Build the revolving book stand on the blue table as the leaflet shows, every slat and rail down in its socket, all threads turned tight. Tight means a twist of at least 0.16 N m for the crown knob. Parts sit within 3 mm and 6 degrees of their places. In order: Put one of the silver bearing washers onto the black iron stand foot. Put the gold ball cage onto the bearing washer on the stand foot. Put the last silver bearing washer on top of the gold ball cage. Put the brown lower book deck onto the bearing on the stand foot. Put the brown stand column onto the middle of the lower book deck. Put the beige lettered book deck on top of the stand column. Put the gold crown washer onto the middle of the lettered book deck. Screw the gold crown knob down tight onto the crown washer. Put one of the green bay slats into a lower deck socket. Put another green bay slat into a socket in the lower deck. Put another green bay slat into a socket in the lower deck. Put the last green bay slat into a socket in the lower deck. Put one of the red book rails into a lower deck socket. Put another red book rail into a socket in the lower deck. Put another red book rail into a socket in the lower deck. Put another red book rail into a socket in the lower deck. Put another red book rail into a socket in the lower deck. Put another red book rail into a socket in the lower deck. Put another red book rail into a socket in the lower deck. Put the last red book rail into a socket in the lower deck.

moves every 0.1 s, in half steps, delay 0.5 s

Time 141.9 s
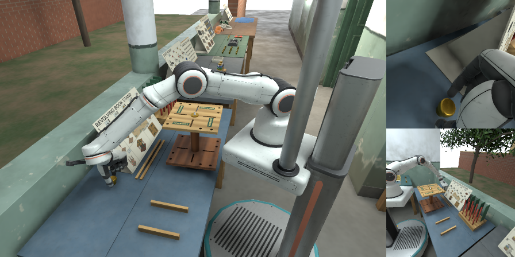C533 R408695449500600500490500600029t521532676i522602678m509562606r486557594l470555585e500572437

Rt500504500i500494500
Rt500506500i500498500
Rt500506500
Rt500503499i500495499
Rt500506498i501490498m500500497r500500497l500501498
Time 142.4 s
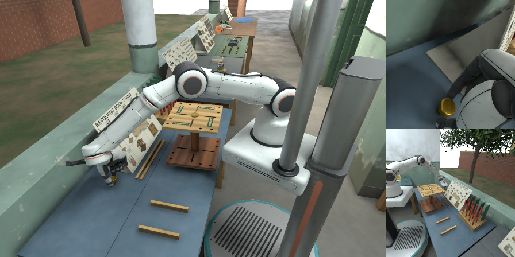C533 R408695449500600500490500600021t522536677i522595678m509562606r486557594l470555585e500572437

Rt501510497i502485496m500499495r500500496l501500496
Rt501512497i502485496r500500496l501501496
Rt501514497m500500495r500500496l501501496
Rm500500495r500500496l501501496
Rr500500496
Rm500500496r500501496l500501497
